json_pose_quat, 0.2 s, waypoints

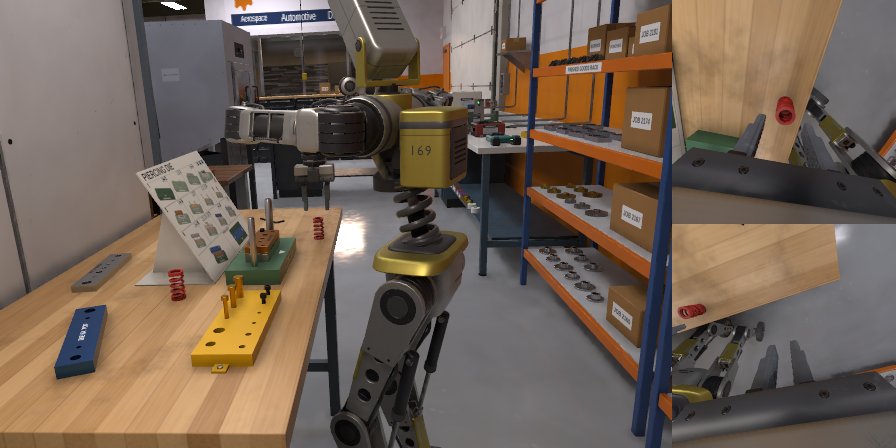R 336 -385 1083, 0 0 -100, 34 -94 0, 18. L 326 -130 959, -1 1 -100, -91 -42 0, 50. Base. Camera -426 1117 1283, 47 -85 -25, -88 -47 -4
{"right": {"position": [0.336, -0.385, 1.083], "rotation": [0.000, -0.985, -0.174, 0.001], "gripper": 0.018}, "left": {"position": [0.326, -0.130, 0.959], "rotation": [0.001, -0.844, 0.536, 0.004], "gripper": 0.050}, "base": [0.000, 0.000, 0.000]}

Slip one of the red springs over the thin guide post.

{"right": {"rotation": [0.001, -0.984, -0.176, 0.002]}, "left": {"position": [0.326, -0.133, 0.957], "rotation": [-0.001, -0.843, 0.538, 0.002]}}
